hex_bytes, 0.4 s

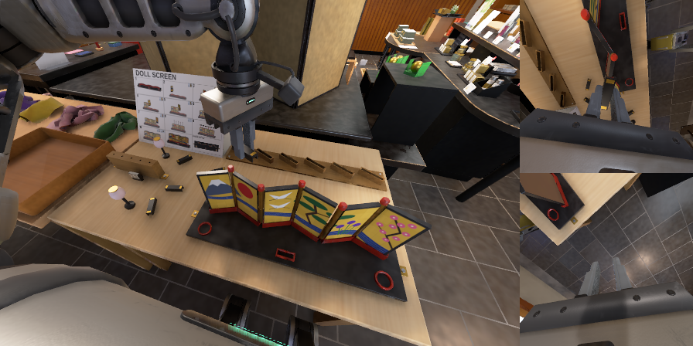R 510 243 139, 0 100 0, 65 0 76, 24. L -32 227 270, 0 100 0, -68 0 -73, 16. Base. Head 16 48. Camera 505, 0 74 67, 100 0 0

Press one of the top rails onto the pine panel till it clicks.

800800800800800800C60C0A61E7217F37FA732FFE800800800800800
